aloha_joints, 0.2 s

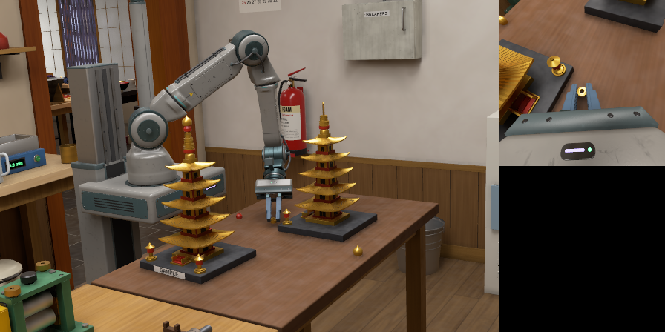R joints -45 51 9 123 -64 54 -4, 366 180 28, 32 -63 -71, -89 -46 0, 16. Torso joints 528. Base. Camera 1440 -1442 631, -56 80 -22, 82 57 -6
[-0.793, 0.893, 0.163, 2.145, -1.121, 0.942, -0.062, 0.15, 0.528, 0.000, 0.000, 0.000]

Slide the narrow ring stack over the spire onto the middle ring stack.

[-0.762, 0.778, 0.188, 2.164, -1.062, 0.993, -0.166, 0.00, 0.528, 0.000, 0.000, 0.000]
